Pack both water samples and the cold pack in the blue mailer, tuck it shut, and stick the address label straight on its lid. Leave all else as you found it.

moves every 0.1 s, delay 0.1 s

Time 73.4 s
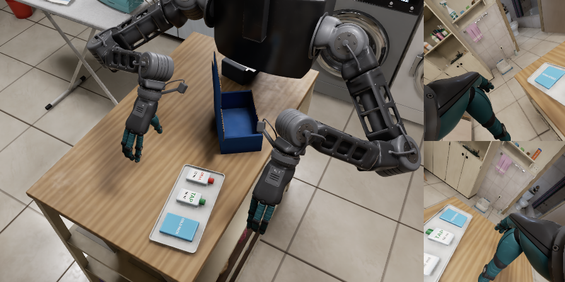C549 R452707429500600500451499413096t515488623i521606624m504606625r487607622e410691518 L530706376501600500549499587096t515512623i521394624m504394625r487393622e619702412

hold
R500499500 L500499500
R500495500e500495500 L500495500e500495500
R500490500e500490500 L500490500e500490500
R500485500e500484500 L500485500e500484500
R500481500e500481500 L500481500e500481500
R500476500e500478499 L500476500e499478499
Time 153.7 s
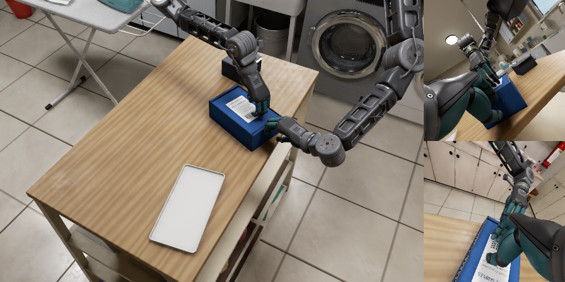C549 R532724487492598519558521421036t515524624i521573626m504579627r487570622e460671561 L550735461459581542556558441023t515472625i521434625m504432626r488434622e638674480

R458495531i500497499m500494499
R456500534i500497499m500489497 Lm500501500
R465505529m500490497 Lm500502499
R478510519m500494498 Lm500503499
R492512509 Lm500502499
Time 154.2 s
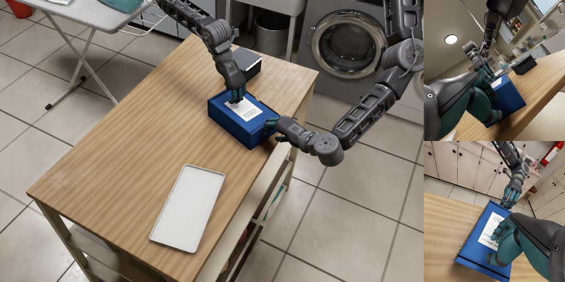C549 R514723501492598519558521421031t515524624i521570625m504571625r487570622e448664579 L549735462459581542556558441023t515472625i521434625m504432626r488434622e638674480

R498510502m500499500 Lm500502499
R502506497
R505505494
R508505490m500503502r500501500
R512504487m500505502r500503500
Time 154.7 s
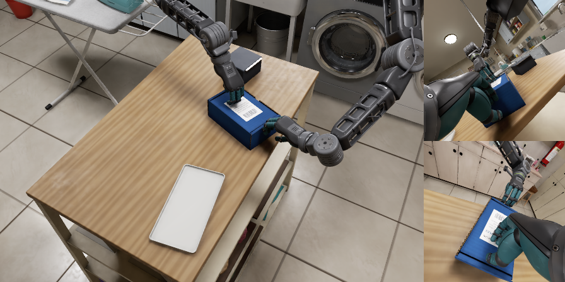C549 R514726500492598519558521421026t515524624i521566624m504566624r487568621e448664581 L549735462460582542556558441022t515472625i521434625m504435625r488434622e637674480

R513504486i500505502m500506503 L501500500
R514504485i500507502m500508503r500504501 Lm501499500
R514504485
R515505485i500509502m500509503e509505480
R514505485i500509502m500510503r500503501
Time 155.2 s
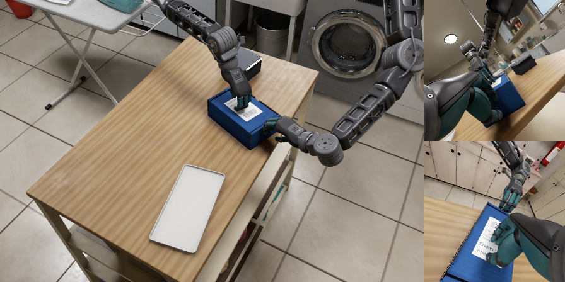C549 R520725493492598519558520421026t515524624i521565625m504566624r488569621e452668573 L549735462460582542556558441022t515472625i521434625m505435625r488434622e638674480

R514505485i500510502
R514505485i500510502m499511504
R515506485i501511502 Lm499499501
R514506486
R513506488i501511502m500511504
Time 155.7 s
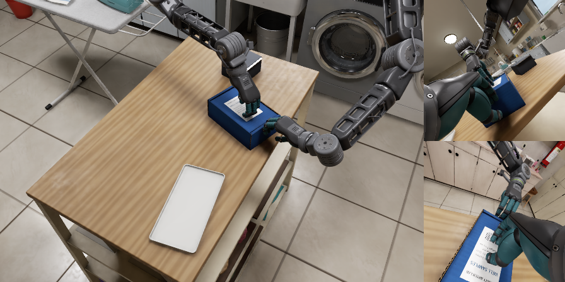C549 R526725485492598519558520421028t515525624i521567625m504567624r488571622e457670564 L549735462460582542556558441022t515472625i521434625m504435625r488434622e638675480

R510506492 Lm500499500
R505506496i501511501m500512503
Ri501511501m500512503r500499500
Ri501511501
Rr500498500
hold
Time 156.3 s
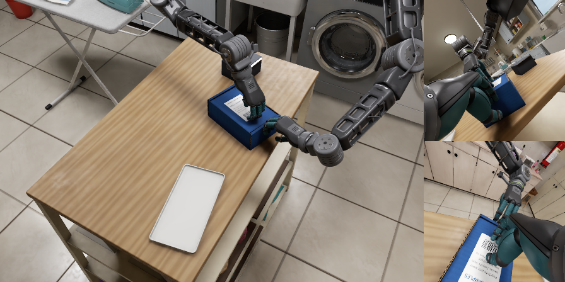C549 R529725482492598519558520421030t515524624i521569625m504568625r488570622e460671560 L549735462460582542556558441022t515472625i521434625m504435625r488434622e638675480

Rm500512503
hold
Rm500513504
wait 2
R502495501t500490500i500521499m500524502r500510500 L505495495t500512500i500488500m500485500r500490500
R501482502i500522499m499525502 L510487490t500514500i500486501m500483500
R498467510i500511499m500523500 L514474484i500489500m500484499r500489500
R493457519i500494500m500498498 L513464484m500496500r500494500
R488455529i500490500m500488498 L510458487m500502500r500496500
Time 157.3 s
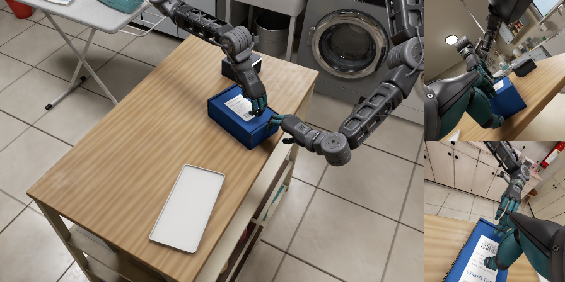C549 R529716485492598519558521421062t515515624i521589625m504594627r488579622e458669560 L554728458460582542556558441050t515485625i521421626m504417625r488423622e641673479

R488460531i500492500m500487499 L508459491e517483492
R491475522 L504473495
R497490509m500497500 L502489498501500500500
hold
hold
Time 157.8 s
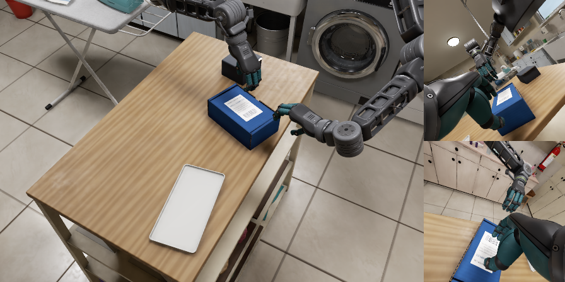C549 R525703495492598520558521421050t515514624i521580625m504580625r488580622e451662567 L556715455460581542556558441050t515486625i521421625m504420625r488420622e647667476

hold
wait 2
L499500500
L499500499
hold
hold
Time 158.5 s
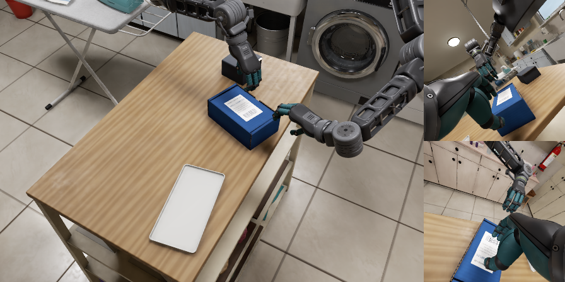C549 R525703495491598520558521422050t515514624i521580625m504580625r488580622e451662567 L556715455460581542556558441050t515486625i521421625m504420625r488420622e647667476

hold
hold
hold
hold
hold
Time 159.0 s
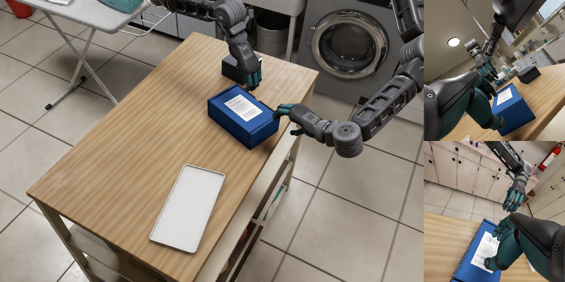C549 R525703495491598520558521422050t515514624i521580625m504580625r488580622e451662567 L556715455460581542556558441050t515486625i521421625m504420625r488420622e647667476

hold
hold
hold
hold
hold
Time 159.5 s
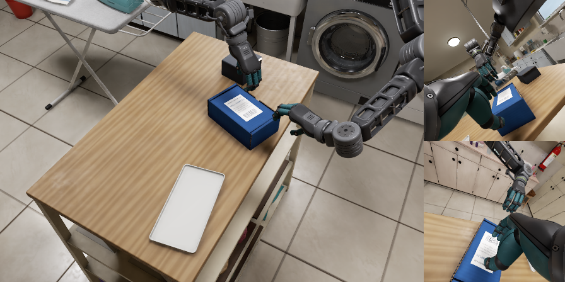C549 R525703495491598520558521422050t515514624i521580625m504580625r488580622e451662567 L556715455460581542556558441050t515486625i521421625m504420625r488420622e647667476

done
